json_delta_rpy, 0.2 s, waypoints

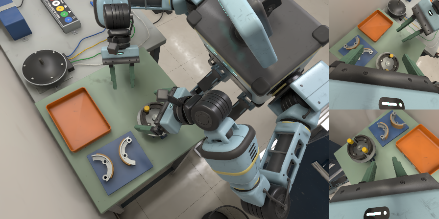R 485 -135 135, 31 58 -76, 89 -46 0, 46. L 492 14 210, 32 -61 -72, -88 -47 1, 110. Base. Camera 677 226 830, -32 -28 -90, -80 60 10

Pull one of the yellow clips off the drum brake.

{"right": {"position": {"x": -2.6, "y": 0.4, "z": -0.1}, "rotation": {"roll": -0.3, "pitch": 0.4, "yaw": 0.1}}, "left": {"position": {"x": 9.6, "y": -39.3, "z": -12.7}, "rotation": {"roll": 2.1, "pitch": 0.8, "yaw": -1.0}}, "base": {"forward": -0.1, "left": 0.0, "turn_left": 0.0}}
